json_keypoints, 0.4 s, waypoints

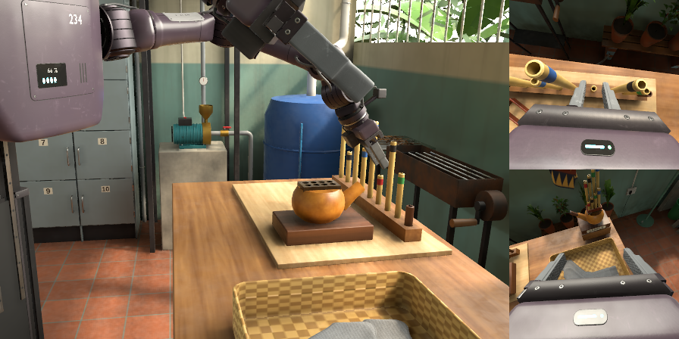R 670 -244 400, 74 20 -65, 26 -96 1, 110. L 650 498 153, 49 30 -82, 52 -85 0, 30. Base. Camera 740 -691 431, -32 91 -26, 94 34 1
{"right": {"points": [581.5, -267.1, 478.0, 652.9, -180.9, 400.0, 687.1, -306.3, 401.0]}, "left": {"points": [591.0, 462.1, 251.8, 662.8, 476.5, 153.5, 636.6, 519.1, 153.3]}, "base": [0.0, 0.0, 0.000]}

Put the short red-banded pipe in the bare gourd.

{"right": {"points": [581.4, -267.2, 477.9, 652.8, -180.9, 400.0, 687.0, -306.3, 400.9]}, "left": {"points": [596.8, 463.8, 211.8, 668.6, 478.2, 113.5, 642.5, 520.8, 113.3]}, "base": [0.1, -0.1, 0.000]}
